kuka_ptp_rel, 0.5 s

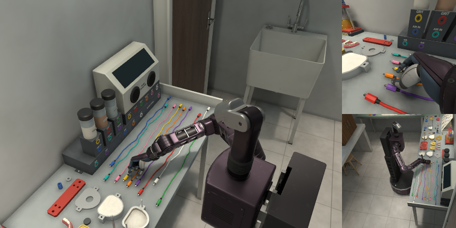R joints 57 50 -79 112 44 -38 80, 494 -45 39, -6 60 -80, 100 9 0, 9, tips 13 23 104, 13 54 105, 5 37 63, -9 34 55, -18 33 50. Torso joints 664. Base. Camera -80 541 1012, 43 -66 -62, -83 -55 0

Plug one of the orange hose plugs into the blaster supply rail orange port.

PTP_REL {A1 -1.90, A2 -3.98, A3 -1.13, A4 -4.95, A5 -1.21, A6 2.86, A7 -2.47}
GRIP(9.1)
